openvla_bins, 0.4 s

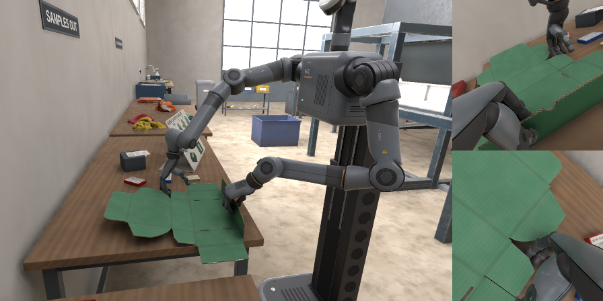R -207 161 1221, 45 81 36, -87 50 -3, 72, tips 17 2 123, 28 91 124, 6 91 125, -17 91 121. L 22 208 1053, -10 84 53, 99 2 15, 0, tips 17 -33 122, 23 -47 123, 6 -47 122, -12 -46 120. Base. Camera 563, 4 -95 -30

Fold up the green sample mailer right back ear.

146 105 124 128 128 129 191 128 128 128 128 128 128 128 128 128 128 128 128 128 128 128 128 128 128 0 128 128 128 128 128 128 128 128 128 128 128 128 128 128 128
